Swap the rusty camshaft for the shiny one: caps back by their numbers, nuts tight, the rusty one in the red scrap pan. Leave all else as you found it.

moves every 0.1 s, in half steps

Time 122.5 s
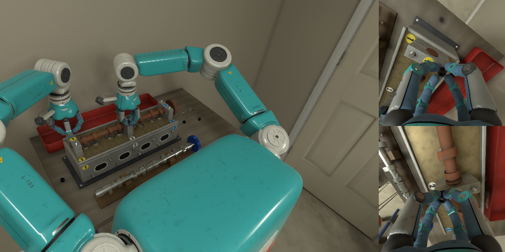C540 R463643416500600500524500597009t500489624i512500623m500511624r488500623e533585435 L419642396500600500408500460020t500517623i516500623m500484623r484500623e415585323

R502496499500390500500i484500491m500483490r516500491 L502498499498602501500t500501500i502500500e494512500
R502496499500388500500 L500498500498604501500
R502496499500388500500t500511494 L502496499500604500500
R500496500500388500500m500484491e497516505 L500498497500604500500
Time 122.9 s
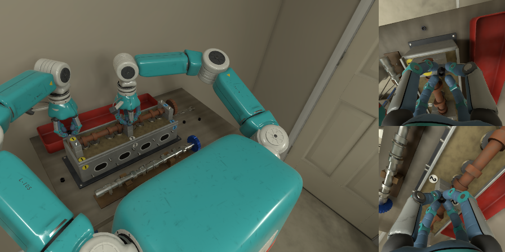C540 R463643416500600499445500583009t500489624i511500623m500511623r489500623e533590437 L419642396500600500407500536021t500517623i517500623m500483623r483500623e413588323

R500496500502388499500 L500498497500606500500
R502496499502388499500 L502496499498606501500
R502496499500388500500 L502498499498604501500
R502496499500388500500e498512504 L503498500500604500500
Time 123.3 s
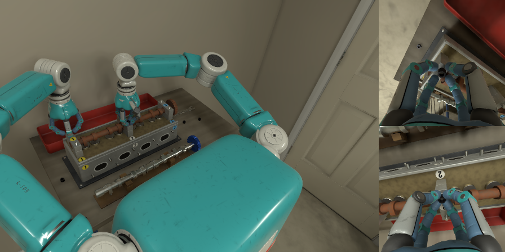C540 R463643416500600499401500515009t500489623i511500623m500511623r489500623e532594438 L419643396500600500459500591021t500517623i517500623m500483623r483500623e412592324

R502496499500388500500 L503496497500604500500
R502496499500388500500 L502496499500604500500
R502496499500388500500e497512503 L502498499500604500500
R502496499502388499500 L502498499500604500500
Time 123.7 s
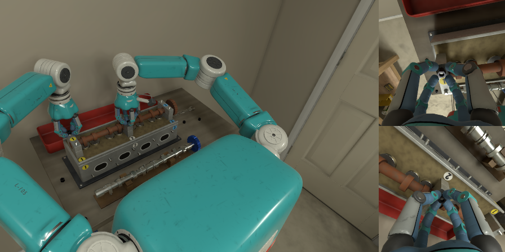C540 R463643416500600500422500437009t500489623i511500623m500511623r489500623e531596439 L419642396500600500534500594021t500517623i517500623m500483623r483500623e411595324

R502496499502388499500 L500496497500604500500e498504501
R502496499500388500500 L502498499498606501500
R502496499500388500500 L503496500500606500500
R502496499500388500500e498508501 L502498499500604500500
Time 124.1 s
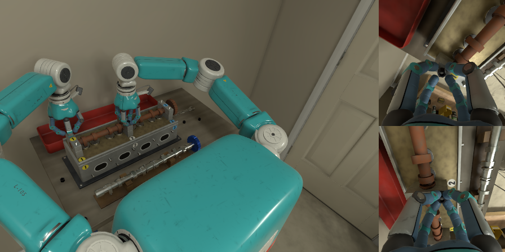C540 R463643416500600500494500400009t500489623i511500623m500511623r489500623e530600439 L419642396500600500590500543021t500517623i517500623m500483623r483500623e410596324

R502496499500388500500 L502498499500604500500
R502496499500388500500 L503496497500604500500
R502496499502388499500 L502496499500604500500
R502496499500388500500e498506501 L502498499500604500500
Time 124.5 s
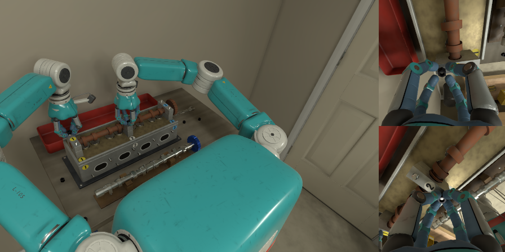C540 R463643416500600500569500428009t500489623i511500623m500511623r489500623e530602440 L419642396500600500595500468021t500517623i517500623m500483623r483500623e409599324

R503496500500388500500 L502498499498606501500
R503496500500388500500 L502498499498604501500
R500496500500388500500 L502498499500604500500
R500496500500396500500 L502496499500598500500
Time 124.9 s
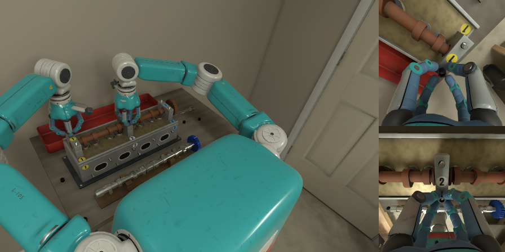C540 R463643416500600500600500502009t500489623i511500623m500511623r489500623e529604440 L419642396500600500545500411021t500517623i517500623m500483623r483500623e409601325

R502496499500434500500e500502500 L502496499500562500500
R502496499500474500500 L500498500500522500500
hold
L502496499
Rt500509495i489500494m500488493r512500493 Lt500496500i496500500m500504500r504500500
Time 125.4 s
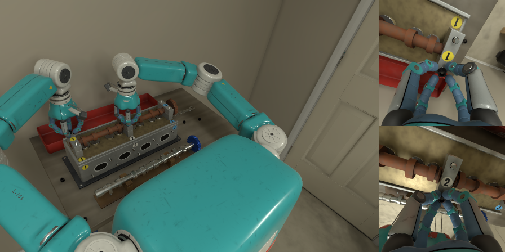C540 R463643416500600500597500522009t500489623i511500623m500511623r489500623e529604440 L419642396500600500528500404021t500517623i517500623m500483623r483500623e409602325

R500496500500502500500t500503498i496500498m500496498r504500498 L502496499500498500500t500495500m500505500
R501496502500504500500t500499500i501500500m500501500r499500500 L502496499500496500500t500495500i495500500r505500500
R503496500500506500500t500498500i502500500m500502500r498500500 L502498499500494500500t500495500i495500500m500505500r505500500
R502496499500510500500t500497500i503500500m500503500r497500500 L502498499500492500500t500498500i495500500m500505500r505500500
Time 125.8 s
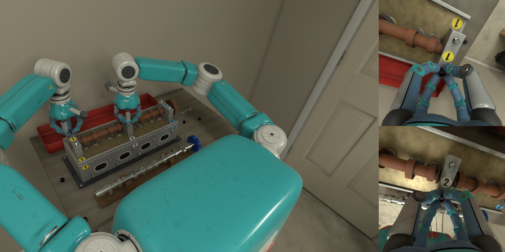C540 R463643416500600500598500520012t500487624i513500623m500513624r487500624e530604440 L419642396500600500531500405012t500513624i513500623m500487623r487500623e409602325

R502498499500520500500t500496500i504500500m500504500r496500500 L502498499500480500500i499500500m500501500r501500500e502490499
R502498499501536502500t500496500i504500500m500504500r496500500 L502498499500460500500t500495497i494500496m500506496r506500496
R502498499501564502500 L502498499500432500500t500491495i489500493m500512493r512500493
R502498499500588500500 L502498499500408500500t500489494i485500491m500515491r516500491
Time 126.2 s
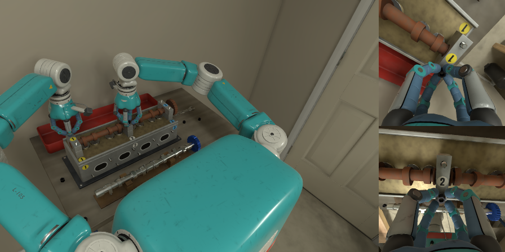C540 R463643416499600500600501491020t500483624i516500623m500517624r483500624e530604440 L419643396500600500558500418009t500511623i512500623m500488623r488500623e409600325

R502496499500600500500e500488497 L500496500501398502500r515500492
R502496499500602500500 L500496500501396502500
R502496499500602500500 L502496499503394500500i487500493r514500492
R502498499500602500500 L502496499502394499500
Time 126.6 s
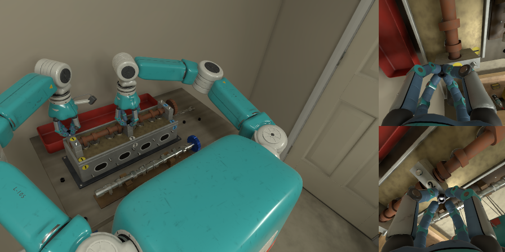C540 R463643416500600500567500426021t500482624i517500623m500517624r482500624e530602440 L419643396500600500598500482009t500511623i511500622m500489623r489500623e409599325

R502498499500602500500e500486497 L502496499500394500500
R502496499500602500500 L502496499500394500500
R502496499501602502500 L502496499501394502500
R500498497501602502500 L502496499501394502500
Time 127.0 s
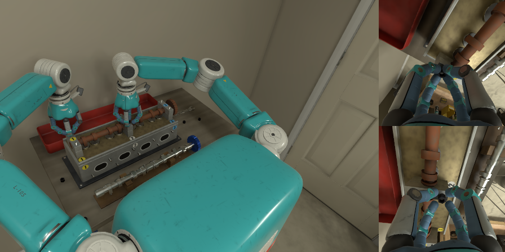C540 R463643416500600500498500400021t500482624i517500623m500517624r482500624e530600439 L419643396500600500583500556009t500511623i511500622m500489623r489500623e410597324

R502496499500602500500e503486497 L502496499500396500500e506484498
R502496499500602500500 L500496500502396499500
R502498499500602500500 L502494499502394499500
R502498499500602500500 L502494499500394500500
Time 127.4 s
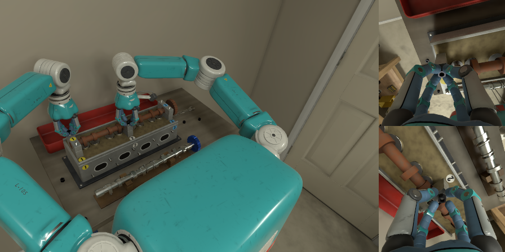C540 R463643416501600500430500429021t500482624i517500623m500517624r482500624e531597439 L419642396501600500519500598009t500511623i511500622m500489623r489500623e411594324

R502498499500602500500e506484498 L500496500500394500500
R502496499501602502500 L502496499501394502500
R502496499501602502500 L502494499501394502500
R502498499498602501500 L500496500500394500500
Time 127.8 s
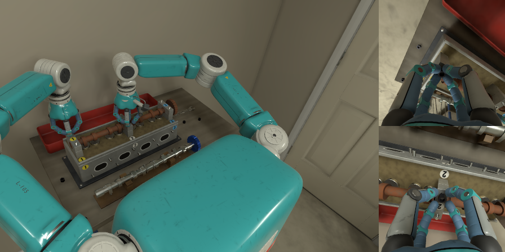C540 R463643416500600500400500497022t500482624i517500623m500517624r482500624e532594438 L419642396500600500444500583009t500511623i511500622m500489623r489500623e412591323

R502498499498602501500e505482496 L502496499500394500500
R502496499500602500500 L502494499500396500500
R500496497500602500500 L502494499502396499500e509480498
R502498499500602500500 L502496499500394500500
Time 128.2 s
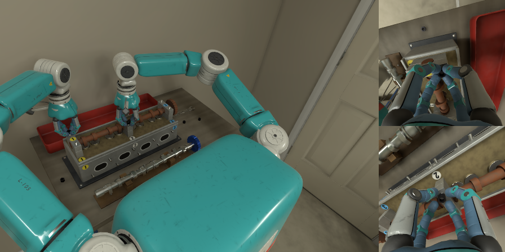C540 R463643416500600499425501566022t500482624i517500623m500517624r482500624e532591437 L419642396501600500402501520009t500511623i511500622m500489623r489500623e413588323

R502496499501602502500 L502494499500394500500
R502496499501602502500 L502494499500394500500
R502498499500602500500e502480490 L502494499501394502500
R502498499500602500500 L502494499501400502500
